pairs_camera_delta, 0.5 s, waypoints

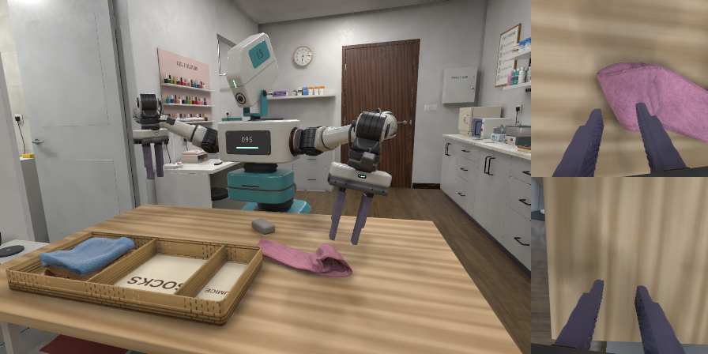R -405 -8 1132, 3 98 19, -39 19 -90, 39. L 185 140 728, -18 96 21, -98 -20 5, 41. Base. Camera 1137, -3 -98 -19

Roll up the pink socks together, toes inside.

R: position x=+0 y=+0 z=+0 | L: position x=-8 y=+51 z=+2 rotation rx=+0.2 ry=-0.9 rz=+4.5 grip=+5 | base forward=+0 left=+0 turn_left=+0.0
